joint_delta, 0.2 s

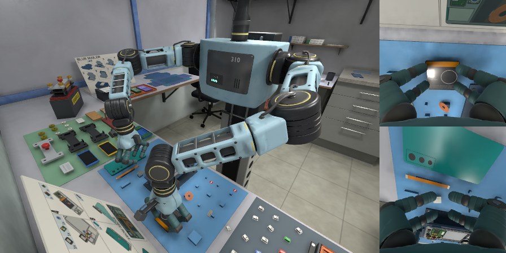R joints 87 39 -105 92 -87 67 35, 491 -138 44, -3 14 -99, -96 -29 -1, 17, tips 19 -17 109, 19 16 109, -19 17 109, -19 -17 109. L joints 84 19 -109 68 -88 69 -39, 546 108 7, 0 1 -100, 3 -100 -1, 44, tips 19 28 112, 19 -32 116, -19 -32 116, -19 28 112. Torso joints 709. Base. Camera 725 354 506, -64 -57 -52, -67 74 0

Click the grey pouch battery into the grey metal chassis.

R500499500499500500500501t500501500i500500500m500499500r500501500 L499501500499501499498484t500497499i500508498m500507498r500494498 B500500500
